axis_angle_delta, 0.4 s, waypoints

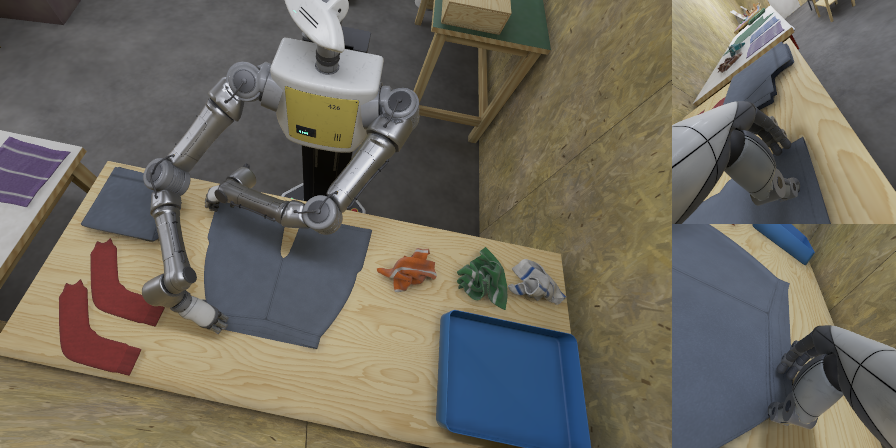R 721 -231 26, 0 0 -100, 34 94 0, 42, tips 14 22 134, 25 79 135, 6 80 135, -11 80 131. L 304 -342 26, 0 0 -100, -17 99 0, 41, tips 14 -22 134, 25 -80 135, 6 -79 135, -11 -80 131. Base. Camera 823 118 1150, -43 -1 -90, -18 98 8

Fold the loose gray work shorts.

right position: -0.1 0.0 -0.7; gripper: 4.1; thumb: 0.0 0.0 0.0; index: 0.0 0.0 0.0; middle: 0.0 0.0 0.0; ring: 0.0 0.0 0.0
left position: 0.1 0.0 -0.4; gripper: 4.1; thumb: 0.0 0.0 0.0; middle: 0.0 0.0 0.0; ring: 0.0 0.0 0.0
base: 0.0 0.0 0.0
